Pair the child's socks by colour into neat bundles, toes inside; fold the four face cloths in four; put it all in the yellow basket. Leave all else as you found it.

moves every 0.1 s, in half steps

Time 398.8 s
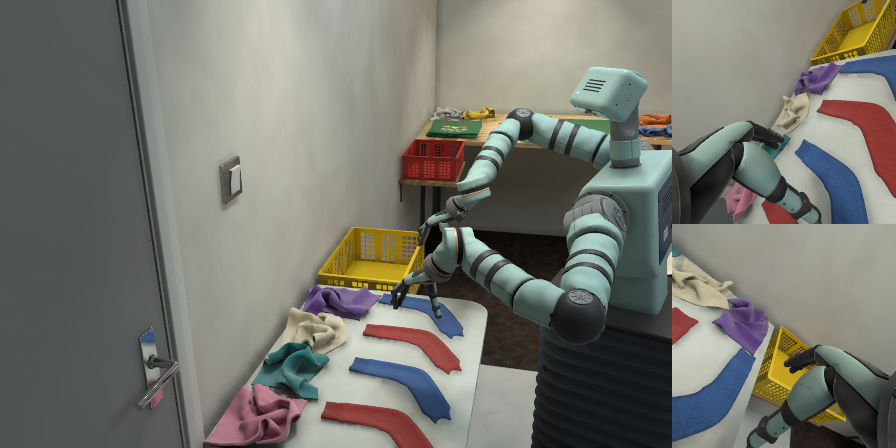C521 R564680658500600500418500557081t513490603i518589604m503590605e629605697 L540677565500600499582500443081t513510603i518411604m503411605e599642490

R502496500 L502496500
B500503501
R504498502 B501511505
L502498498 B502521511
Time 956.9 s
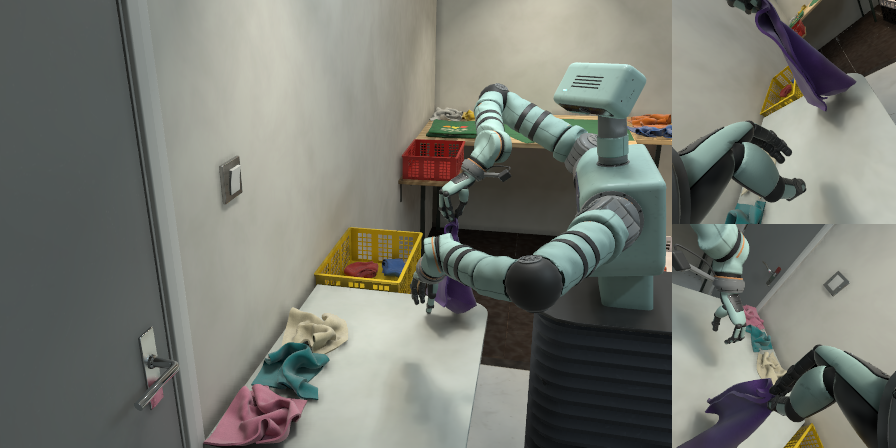C521 R567646622491600498404491475000t510525604i517536603m506539606e611589701 L546682578499600504530504405032t512483605i518438606m503438605e579625488

hold
hold
hold
hold
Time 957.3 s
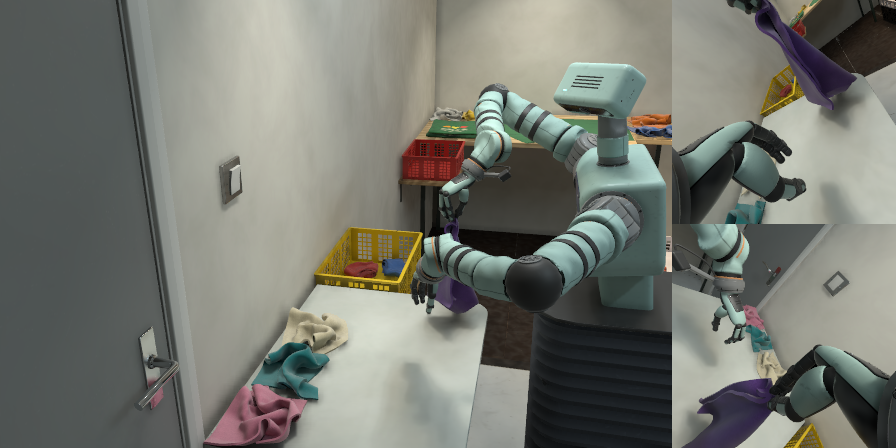C521 R567646622491600498404491475000t510525604i517536603m506539606e611589701 L546682578499600504530504405032t512483605i518438606m503438605e579625488

hold
hold
hold
hold
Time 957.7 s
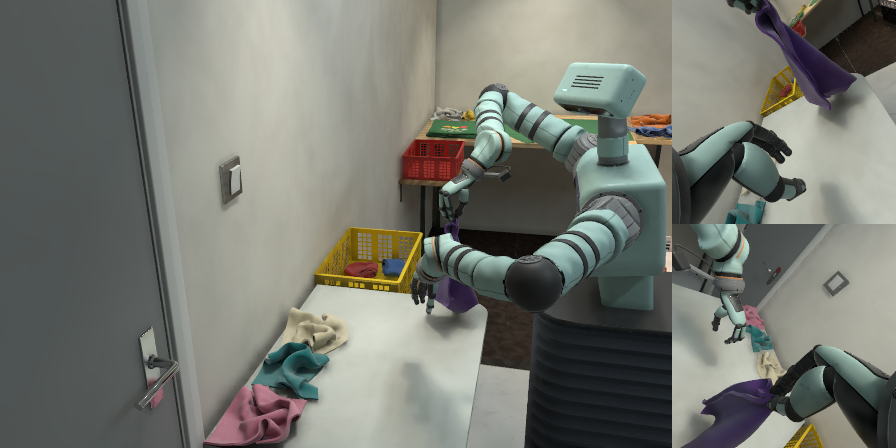C521 R567646622491600498404491475000t510525604i517536603m506539606e611589701 L546682578499600504530504405032t512483605i518438606m503438605e579625488

hold
hold
hold
hold
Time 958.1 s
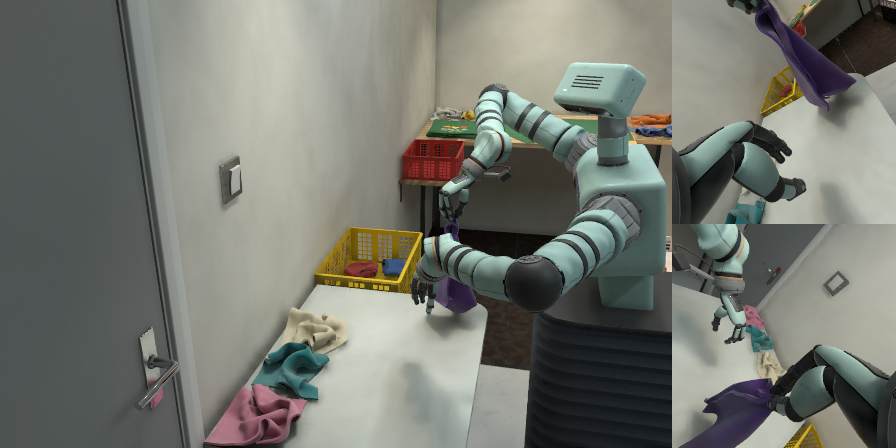C521 R567646622491600498404491475000t510525604i517536603m506539606e611589701 L546682578499600504530504405032t512483605i518438606m503438605e579625488

hold
hold
hold
hold
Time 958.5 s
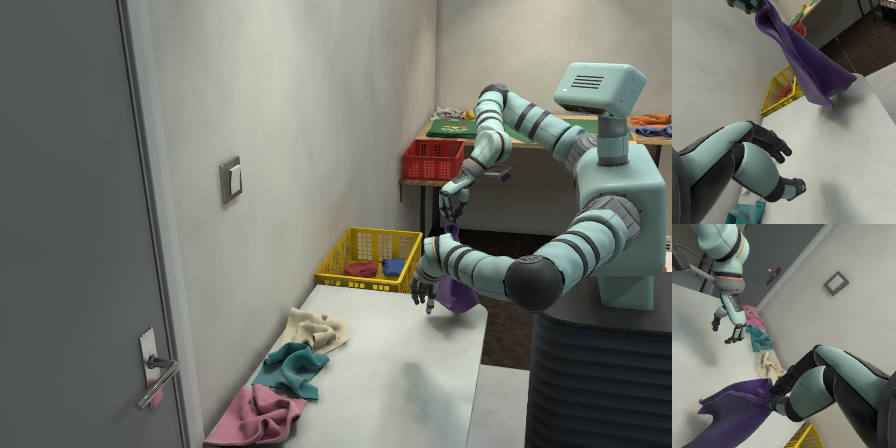C521 R567646622491600498404491475000t510525604i517536603m506539606e611589701 L546682578499600504530504405032t512483605i518438606m503438605e579625488

hold
hold
hold
hold
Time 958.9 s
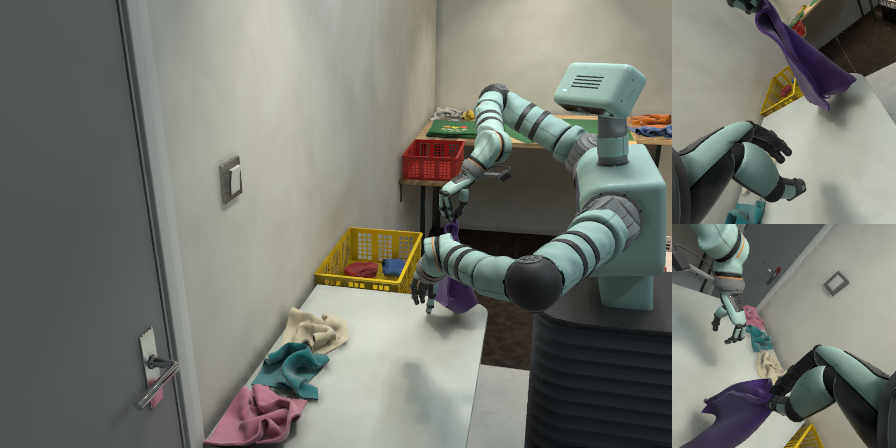C521 R567646622491600498404491475000t510525604i517536603m506539606e611589701 L546682578499600504530504405032t512483605i518438606m503438605e579625488

hold
hold
hold
hold
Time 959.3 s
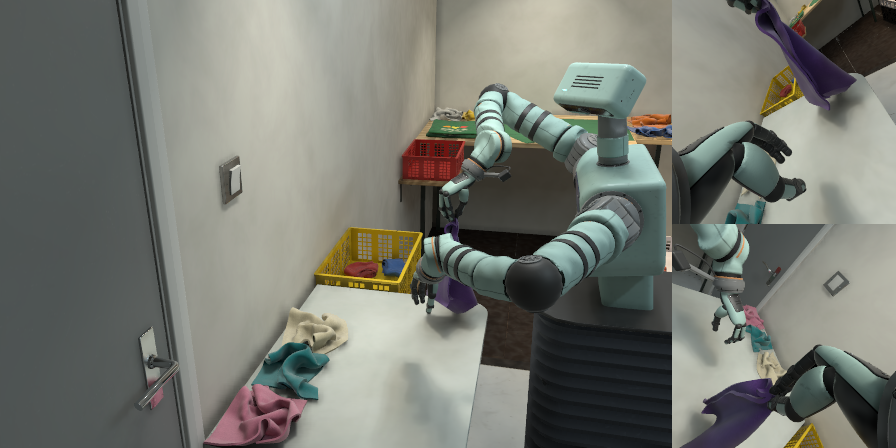C521 R567646622491600498404491475000t510525604i517536603m506539606e611589701 L546682578499600504530504405032t512483605i518438606m503438605e579625488

hold
hold
hold
hold
hold
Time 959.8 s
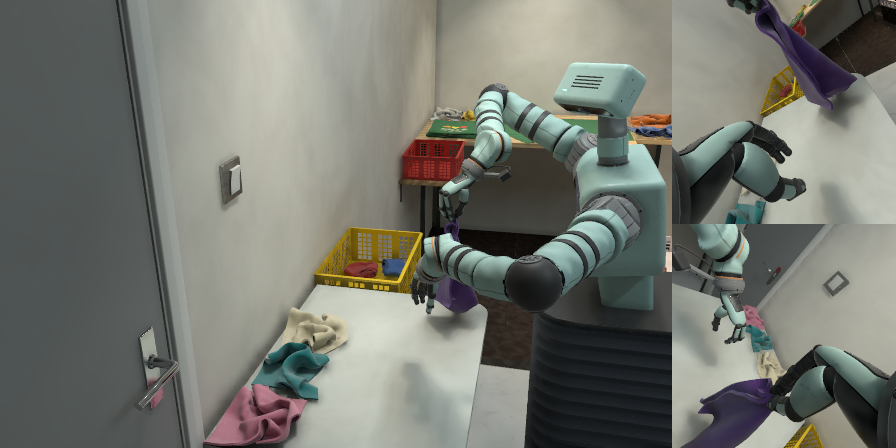C521 R567646622491600498404491475000t510525604i517536603m506539606e611589701 L546682578499600504530504405032t512483605i518438606m503438605e579625488

L506498499502496498500t500496500i500504500m500504500
L508498499505490493500t501494499i499505499m500502499
L512498499507486489500t500497500i500503500m500502500
L514498499511484487500t500499500i500501500m500501500
